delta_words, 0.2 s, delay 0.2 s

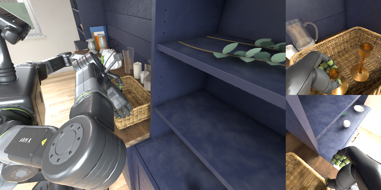R -86 376 462, 6 85 53, 65 37 -67, 44, tips 15 17 124, 21 76 126, 4 76 125, -12 77 122, -27 79 109. L -175 472 727, 13 91 -40, -95 0 -32, 25, tips 16 -27 124, 22 -67 126, 4 -67 125, -12 -61 122, -27 -63 110. Camera 584, -1 57 82, 100 2 0

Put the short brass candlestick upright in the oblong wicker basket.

R right 0 open 1t500500500i500499500m500500500r500500500 L right 0 tipaway 0 close 1t500501500i500499500m500500500r500500500l500500500
